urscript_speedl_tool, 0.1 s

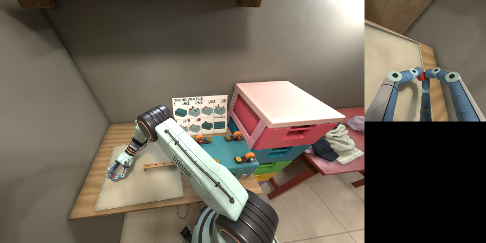R -390 681 274, -58 45 -68, -81 -37 44, 11, tips 0 -16 146, 7 4 143, -13 9 147. Base. Camera 757, 0 69 72, 100 0 0

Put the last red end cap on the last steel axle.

speedl(in_tool([0.101, -0.094, -0.191, 0.11, -0.12, 0.42]), a=5)
rq_move(255)
set_thumb([0.000, 0.000, 0.000])
set_index([0.000, 0.000, 0.000])
set_middle([0.000, 0.000, 0.000])
set_base([0.000, 0.000, 0.00])
